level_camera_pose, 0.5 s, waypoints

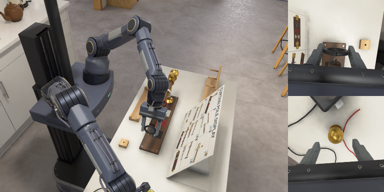R -47 918 345, 0 100 0, 59 0 -81, 74. L 51 862 698, -11 94 -32, -94 0 34, 55. Base. Camera 1022, 2 68 73, 100 -3 0
R488730336500600500559500419074 L513715424489594468406500534055 B500500500

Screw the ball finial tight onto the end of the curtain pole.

R488742336 L516715434490594468406501534052
